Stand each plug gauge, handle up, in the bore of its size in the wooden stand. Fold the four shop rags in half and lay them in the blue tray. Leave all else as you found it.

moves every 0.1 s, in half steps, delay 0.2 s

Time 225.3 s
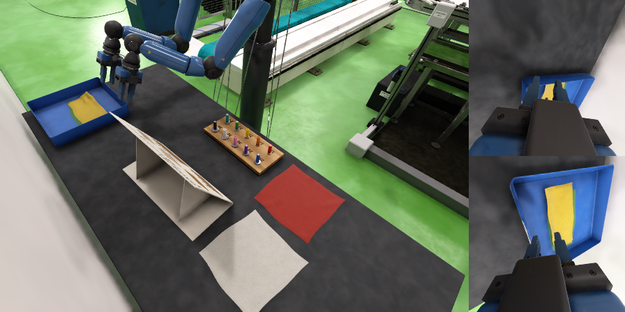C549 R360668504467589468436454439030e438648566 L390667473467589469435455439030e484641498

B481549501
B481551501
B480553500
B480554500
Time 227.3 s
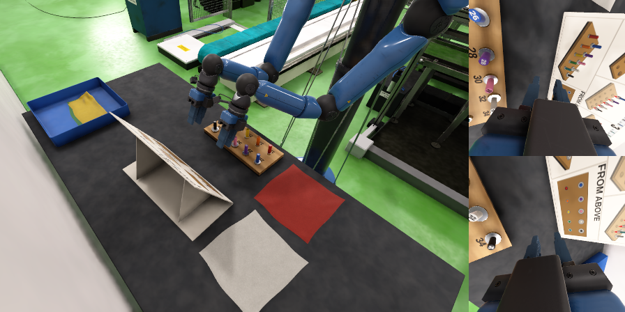C549 R468668437467589468436454438030e545648500 L498667406467589468436455438030e592641432

B487536501
B488533500
B489530500
B490527500
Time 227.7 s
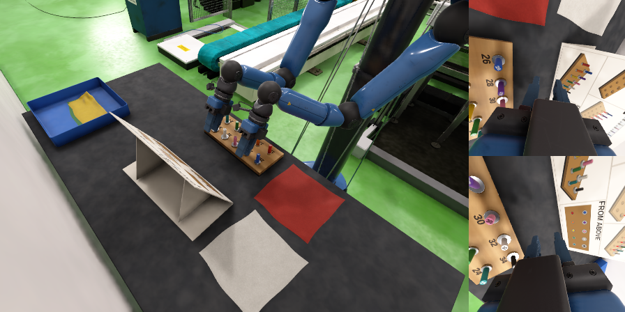C549 R484667427467589468436454438030e561648490 L514667396467589468436455438030e608641423

B491523500
B492519500
B494516501
B496512501
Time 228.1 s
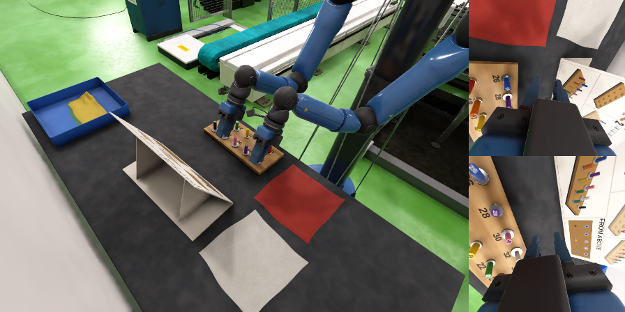C549 R495668420467589468436454438030e572648483 L525667389467589468436455438030e619641416

B497508500
B498504500
hold
hold
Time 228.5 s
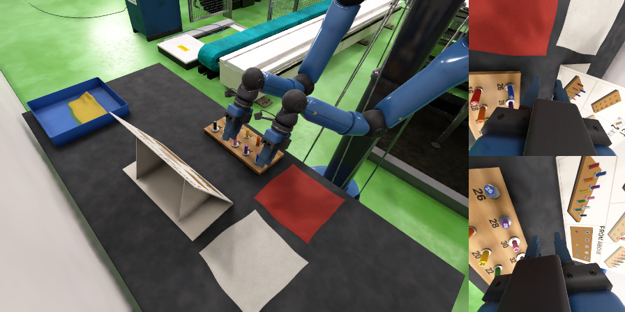C549 R500667417467589468436454438030e577648480 L530667386467589468436455438030e624641413

R508500496 L508500496
R517502489501500498500 L517502489501500498500
R533502480503500497500 L533504480503500497500
R547504470503500497504 L547504470503500497504
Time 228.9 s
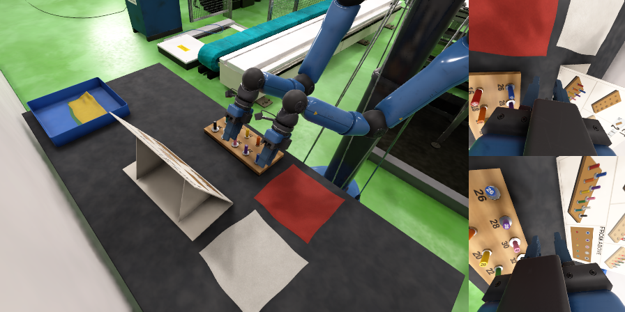C549 R501668417467589468436454438030e578648480 L531667386468589468436455438030e625642412

R558506463504500495500 L558506463504500495500
R563506461506502496505 L563506461506502496506
R565506460506502496500 L564506457506502496500
R568506458505500493500 L564508457505500493500
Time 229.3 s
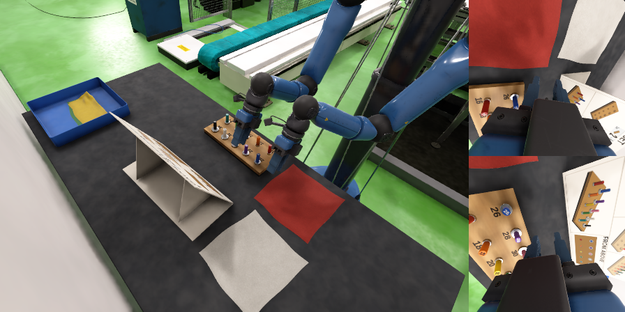C549 R511669411470591470435458437030e581649478 L541669380470591470435458437030e631645410

R566506458505500493500 L564508457505500493500
R565508460505500493505 L566508458505500493504
R565512460506500494500 L566512458506500494500
R565516462510500491500 L563518461508500490500
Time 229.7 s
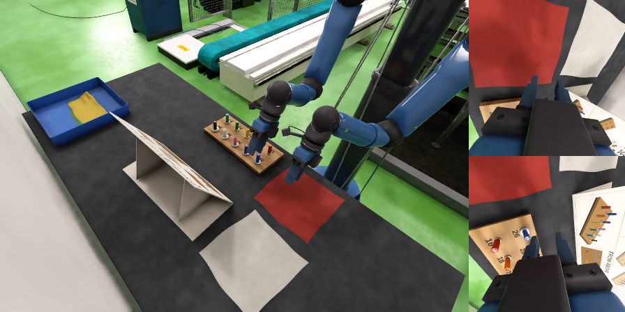C549 R524670403473593474433462436035e585649474 L553670372473593474433463436036e640649407

R560524462511500487500 L560526464511500487500
R557536465515500482503 L557536465515500482503
R551546470518500481500 L551546470518500479500
R545552474518500481500 L545550474518500481500
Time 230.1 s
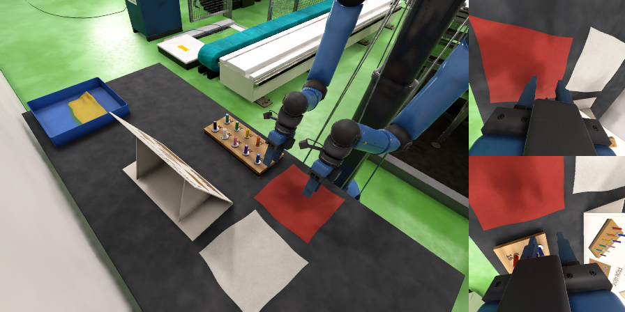C549 R540674393480596481430472434040e588647469 L569674362480596481430472434040e647651405

R535554481515500482500 L535554481517500483500
R521552488512500485500 L522554487514500486500
R512546496508500488500 L511546493508498490500
R505538498505500493500 L504538499505500493500
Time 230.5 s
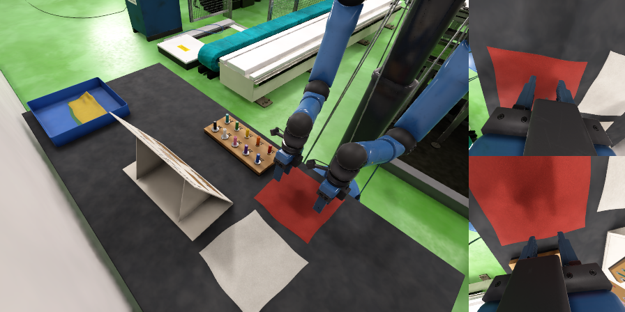C549 R550686387494600494428491432043e587644461 L579686356494600495427492432043e647650401

R502526501503500497500 L502526501503500497500
R500514500 L502514501501500498500
hold
L500500500500500500500
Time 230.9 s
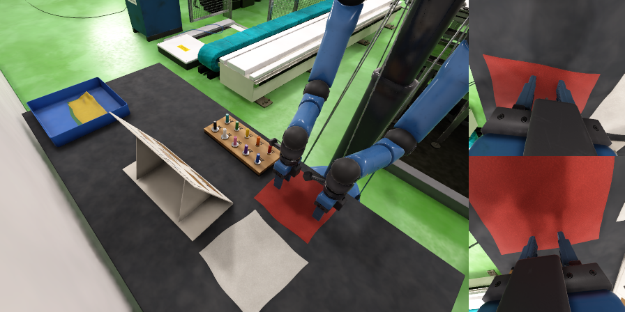C549 R551694386500600500427500431043e586642459 L581694355500600500427500431043e646649399

L500500500
R502500501501500498500
hold
hold
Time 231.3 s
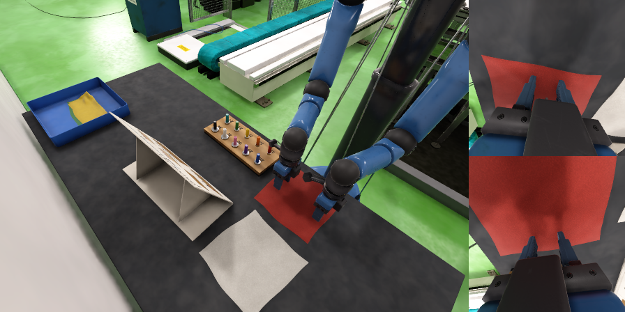C549 R551695386500600500427500431043e586642459 L581695355500600500427500431043e646649399

R499500502 L500500500
R499506504 L499508502
R499512504 L499516504
R499512504 L498518506
R499512502 L499518504
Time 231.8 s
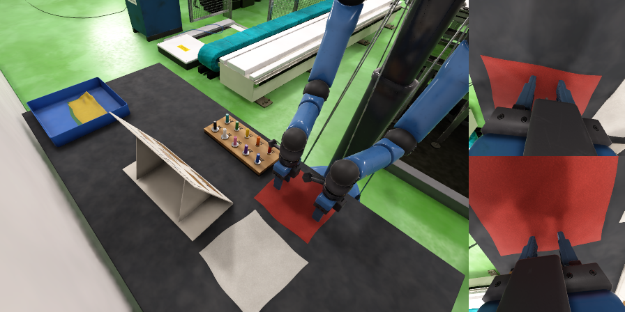C549 R551696387500600500427500431043e585642459 L581696355500600500427500431043e646649399

R499512502 L499516502
R500512500 L502514501
R498510499
R498512499 L502510501
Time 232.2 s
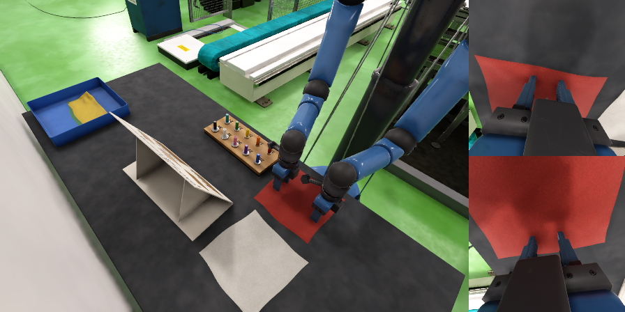C549 R551698387500600500427500431043e586642459 L580699356500600500427500431043e646650400

hold
R498510499
R498508499
hold
L500508500
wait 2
